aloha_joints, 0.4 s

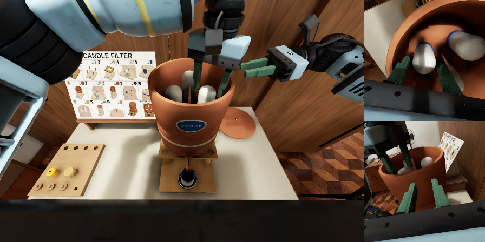R joints 112 60 -83 90 -18 63 -77, 523 -193 372, -2 98 -21, 100 2 0, 31. L joints 133 -1 -82 76 107 -102 -132, 451 -71 361, 0 1 -100, 53 85 0, 58. Torso joints 432. Base. Head 0 51. Camera 176 0 556, 63 0 -78, 0 -100 0
[2.317, -0.015, -1.430, 1.321, 1.863, -1.782, -2.310, 0.53, 1.961, 1.046, -1.445, 1.578, -0.307, 1.102, -1.338, 0.28, 0.432, 0.000, 0.000, 0.000, 0.001, 0.887]

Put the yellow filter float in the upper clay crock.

[2.475, 0.033, -1.460, 1.279, 2.015, -1.821, -2.329, 0.39, 2.032, 0.993, -1.590, 1.477, -0.554, 1.178, -1.304, 0.28, 0.432, 0.000, 0.000, 0.000, 0.002, 0.888]
